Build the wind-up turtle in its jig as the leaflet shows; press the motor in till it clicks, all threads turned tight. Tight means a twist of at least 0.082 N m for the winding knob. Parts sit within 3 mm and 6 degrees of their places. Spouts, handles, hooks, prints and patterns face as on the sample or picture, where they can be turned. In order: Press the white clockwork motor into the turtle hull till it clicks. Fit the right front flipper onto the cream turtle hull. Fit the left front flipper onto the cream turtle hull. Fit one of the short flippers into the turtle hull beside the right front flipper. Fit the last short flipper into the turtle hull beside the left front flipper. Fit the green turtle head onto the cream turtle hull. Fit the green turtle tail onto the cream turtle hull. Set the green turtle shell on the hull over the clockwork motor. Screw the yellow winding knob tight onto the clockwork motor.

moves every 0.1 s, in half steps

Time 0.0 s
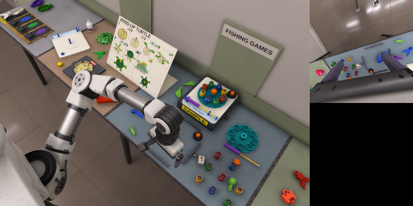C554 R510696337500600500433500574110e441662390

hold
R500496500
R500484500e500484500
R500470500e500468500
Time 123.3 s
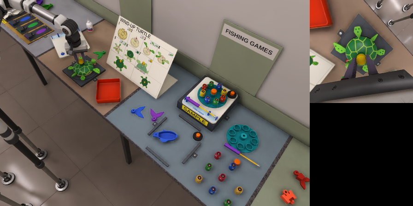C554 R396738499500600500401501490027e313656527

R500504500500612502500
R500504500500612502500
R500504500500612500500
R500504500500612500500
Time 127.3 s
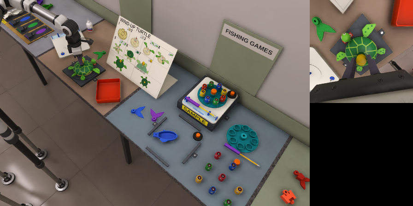C554 R396739499500600500539500408033e314654527

R500500498500386500500
R500500500500388500500
R500500500502402500500
R502500500502422500500
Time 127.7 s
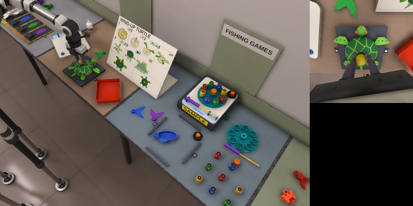C554 R396739498500600500591500457033e315652527

R500500500500454500500
hold
hold
R500500500500500500494
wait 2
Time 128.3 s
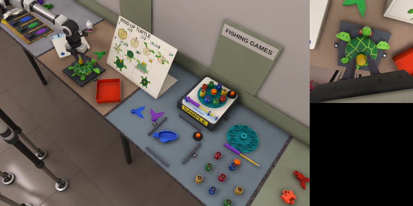C554 R396739499500600500596500471033e315652527

hold
hold
R500500500500500500494
hold
R500500500500500500494
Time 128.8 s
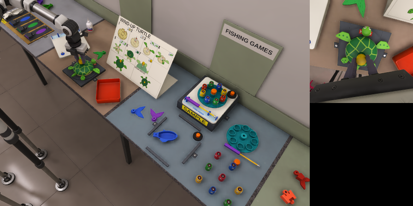C554 R396739499500600500596500471027e315652527

R500500500500504500500
R500500500500528500500
R500500500500558500500
R500500500500586500500
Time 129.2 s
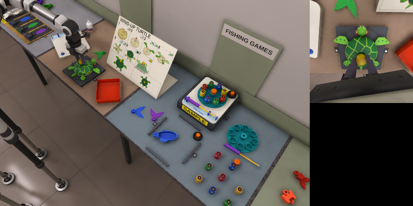C554 R396739499500600500584500446027e315652527

R500500500500602500500
R500500500500610500500e494512502
R500500500500612500500
R500500500500614500500
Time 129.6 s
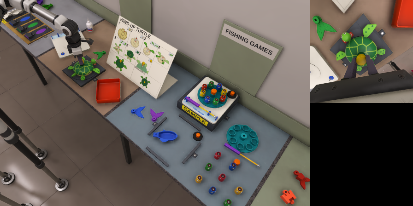C554 R396739499500600500532500405027e314654527

R500500500500614500500
R500500500500614502500
R500500502500612502500
R500500502498612502500
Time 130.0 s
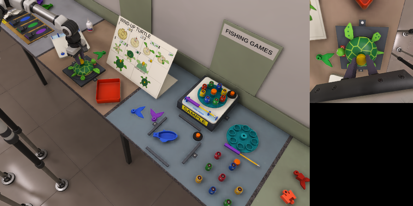C554 R396739499500600500445500416027e314655527

R500500502498612500500
R500500500500614500500
R500500500500614500500e496512502
R500500500500614502500
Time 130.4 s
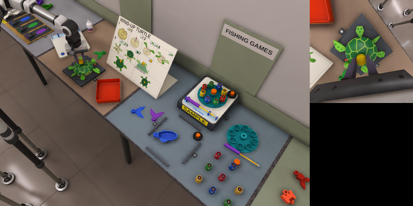C554 R396739499500600500402500482027e313656527

R502500500500612502500
R500500500500612500500
R500500500500612500500
R500500500500614500500
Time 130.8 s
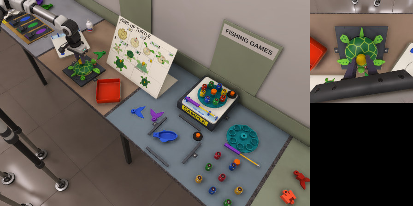C554 R396739499500600500418500557027e313657527

R502500500500614502500
R502500500500614502500
R500502500500610500500
R500502500500596500500
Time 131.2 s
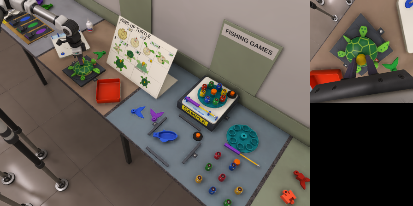C554 R396739499500600500483500599027e314657528

R500500500500578500500
R500500500502546500500
R500500502502518500500
hold
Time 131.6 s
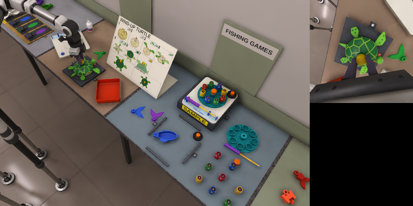C554 R396739499500600500511500599027e314657528

hold
hold
R500500500500500500510
R500500500500500500506
hold
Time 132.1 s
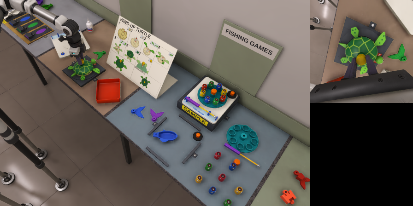C554 R396739499500600500511500599027e314657528

hold
hold
hold
R500500500500494500500
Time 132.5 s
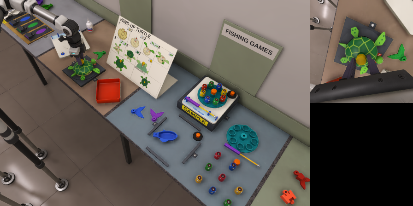C554 R396739499500600500511500599033e314657528

R500500500500472500500e500506500
R500500500502442500500
R500502500502414500500
R500500500500398500500
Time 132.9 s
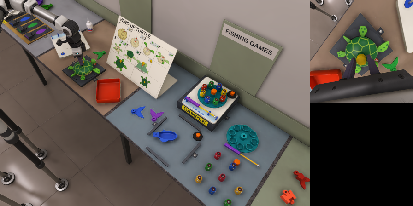C554 R396739499500600501466499594033e314658528

R500500502500390498500
R500500502500386498500
R498500500500386500500
R498500498500386500500
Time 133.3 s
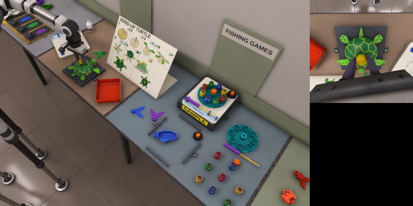C554 R396739499500600500409500541033e314657527

R500500500500388500500
R500500500500388498500e498504500
R500500500500386498500
R500502498500386500500
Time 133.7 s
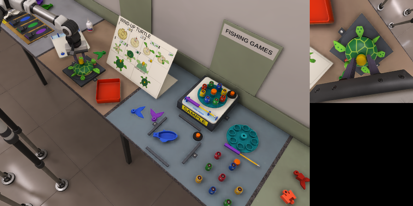C554 R396739499500600500407500463033e313657527

R500502500500388500500
R500500500502388500500
R500500500502386500500
R500500498500386500500
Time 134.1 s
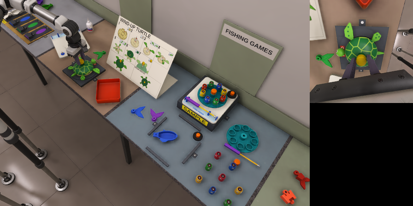C554 R396739499500600500462500407033e314656527

R500500500500386498500
R500500500500388498500
R500500500500388500500
R500500500500386500500
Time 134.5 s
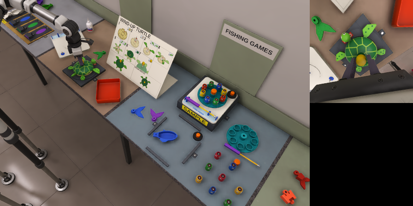C554 R396739499500600500540500408033e314655527

R500500500502386500500
R500500498502390500500
R502500500500404500500
R502500500500422498500e498504500
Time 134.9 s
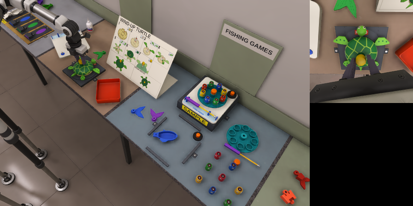C554 R396739499500600500591500458033e315653527

R500500500500454500500
R498500500500482500500
R500500500
R500500500500500500494
hold
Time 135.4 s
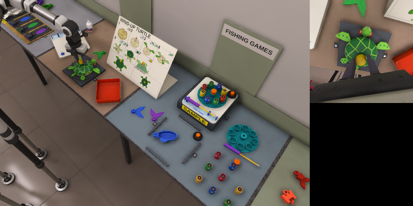C554 R396739499500600500596500471033e315654527

hold
hold
hold
R500500500500500500494
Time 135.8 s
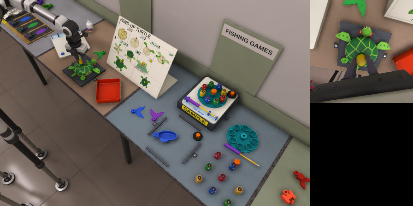C554 R396739499500600500596500471027e315654527

hold
R500500500500500500494
R500500500500506500500
R500500500500530500500
R500500500500558500500
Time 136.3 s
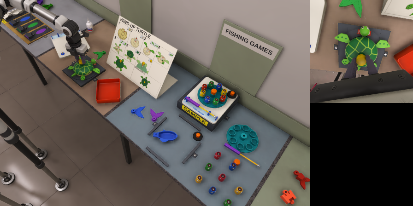C554 R396739499500600500591500459027e315654527

R500500500500584500500
R500502500500602500500
R500502500500610500500
R500502500500612502500
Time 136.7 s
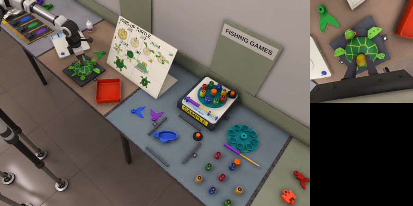C554 R396740499501600501542500409027e314654527

R500502500500614502500
R498502500498614502500
R498502500498612502500
R500502502500612502500e500512502
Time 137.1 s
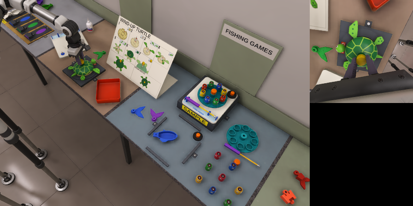C554 R396740499500600500473500404027e314655527

R500502502500614502500
R500502502500614500500
R500502500500612500500
R500502500500612502500
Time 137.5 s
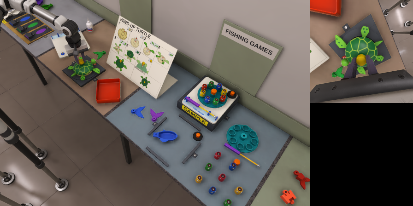C554 R396740499501600500408500461027e313657527

R500502500500614502500
R500502500500614502500
R500502500500612500500
R500502502500612502500
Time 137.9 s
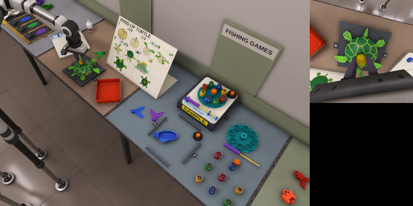C554 R396740499500600500408501539027e313657527

R502502502500614502500
R502502500500614500500
R502502500500612500500
R502502500502610500500
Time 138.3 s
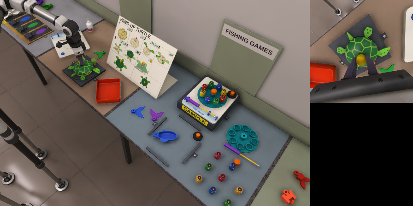C554 R396740499500600500464500593027e314657527

R502502500502598500500e498510502
R502502500500578500500
R502502502500546500500
hold
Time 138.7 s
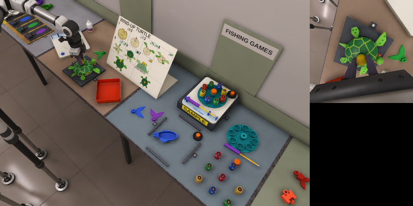C554 R396740499500600500510500599027e314659528

hold
hold
R500502500502498500510
R500502500502498500506
hold
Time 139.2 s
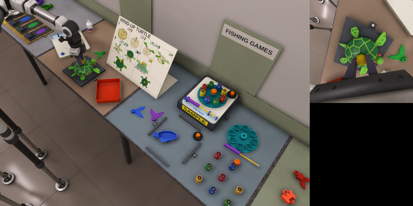C554 R396740499500600500510500599027e314658528

R500502502500500500500
hold
hold
R500500500500484500500
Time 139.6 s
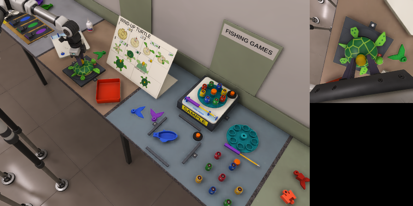C554 R396740499500600500510500599033e314659528

R500500500500456500500
R500500500500428498500
R500500500502406498500
R500500500502392500500
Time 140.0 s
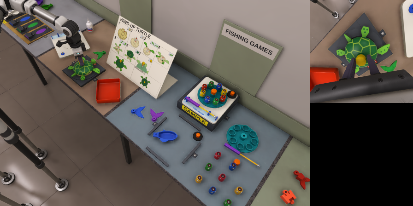C554 R396740499500600500465500594033e313658528

R500500500500388500500
R500500500500386500500
R498500500500386498500
R500500500500386498500
